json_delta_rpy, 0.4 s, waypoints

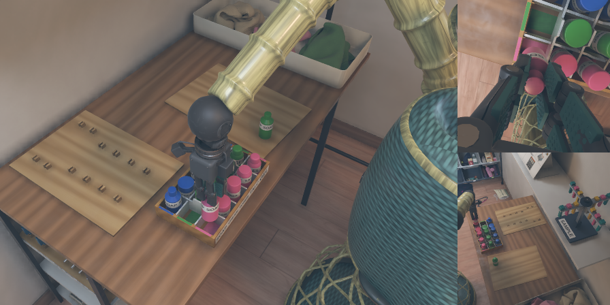R 437 343 977, 0 0 -100, 16 -99 0, 19. Camera 58 753 1726, 42 -53 -74, -76 -65 3

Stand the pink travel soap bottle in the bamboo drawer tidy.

{"arm": {"position": {"x": 0.0, "y": -0.2, "z": -39.1}, "grip": 0.14}}
